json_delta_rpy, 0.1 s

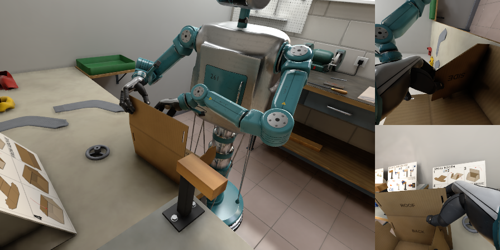R 479 -140 223, 26 77 -59, 97 -22 13, 44, tips 15 17 124, 22 77 126, 4 76 125. L 407 -129 135, 63 -20 -75, 15 98 -14, 0, tips 14 -40 124, 20 -52 125, 4 -51 125. Base. Camera 942 394 588, -71 -48 -52, -61 79 9

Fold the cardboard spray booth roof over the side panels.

{"right": {"position": {"x": -5.4, "y": -1.2, "z": -2.5}, "rotation": {"roll": -1.1, "pitch": -3.1, "yaw": 2.5}, "grip": 0.45}, "left": {"grip": 0.01}}
